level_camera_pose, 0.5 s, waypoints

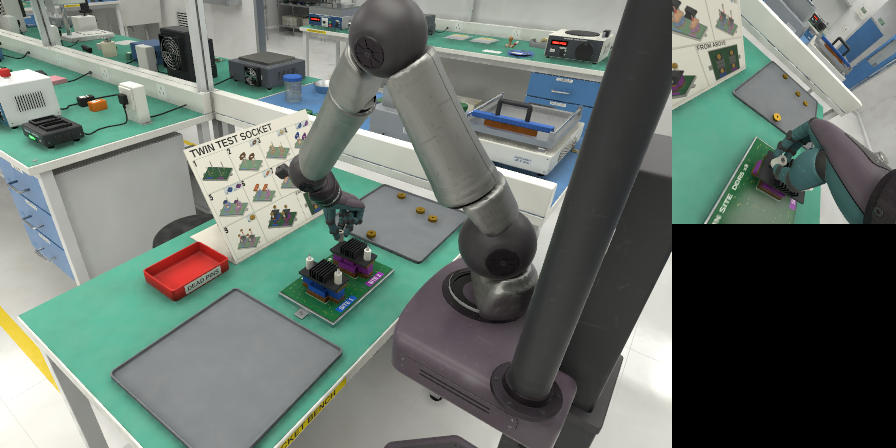R 19 576 890, 4 100 1, 62 -3 79, 7, tips 15 35 124, 24 57 126, 6 57 126, -10 42 58, -22 41 53. Base. Camera 680, 1 53 85, 100 -1 0
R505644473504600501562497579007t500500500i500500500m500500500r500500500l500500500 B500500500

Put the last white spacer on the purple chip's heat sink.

R504645472504600501562497579000t500501499i499497499m500498499r500500503l500499501
